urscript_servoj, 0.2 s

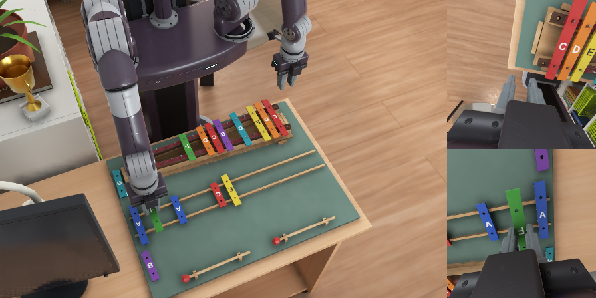R joints 7 33 24 90 0 32 -7, 474 -239 75, 0 0 -100, -1 -100 0, 19. L joints 26 -4 39 130 0 16 -26, 253 280 117, -1 0 -100, 0 -100 0, 25. Torso joints 649. Base. Camera 1063 -299 1189, -51 23 -83, 40 92 1
servoj([0.1221, 0.5846, 0.4268, 1.5660, 0.0032, 0.5581, -0.1177]) # right
rq_move(204) # right
servoj([0.4480, -0.0749, 0.6786, 2.2641, 0.0048, 0.2788, -0.4493]) # left
rq_move(188) # left
set_torso([0.649])
set_base([0.000, 0.000, 0.0000])

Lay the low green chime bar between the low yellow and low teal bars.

servoj([0.0292, 0.4954, 0.4403, 1.6455, 0.0096, 0.5595, -0.3227]) # right
rq_move(255) # right
servoj([0.4479, -0.0741, 0.6783, 2.2631, 0.0057, 0.2794, -0.4500]) # left
set_base([0.000, 0.000, -0.0001])
